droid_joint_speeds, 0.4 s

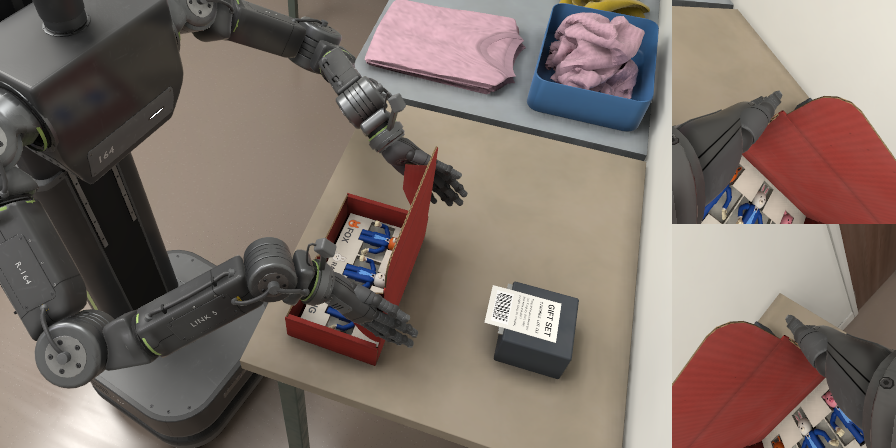R joints 47 23 -49 98 33 -55 126, 617 19 955, 29 92 -27, 77 -40 -51, 23, tips 46 87 63, 22 116 86, 3 129 85, -15 121 82, -33 102 74. L joints 27 50 -31 119 28 -58 142, 582 195 955, 62 -73 -27, -56 -66 51, 24, tips 46 -87 62, 23 -121 81, 4 -127 88, -15 -121 82, -33 -103 72. Torso joints 680. Base. Camera 825 -464 1760, -34 52 -79, 84 54 0

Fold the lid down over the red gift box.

[0.00, -0.02, -0.01, 0.00, -0.03, -0.01, 0.02, 0.70, -0.003, 0.001, -0.001, -0.002, 0.005, -0.007, 0.000, 0.000, 0.000, 0.000, 0.000, 0.000, -0.002, 0.001, 0.000, 0.05, -0.01, -0.06, -0.01, -0.02, -0.01, 0.03, 0.70, 0.000, 0.000, 0.000, 0.000, 0.000, 0.000, 0.000, 0.000, 0.000, 0.000, 0.000, 0.000, 0.000, 0.000, 0.000, 0.002, 0.000, 0.000, 0.000]
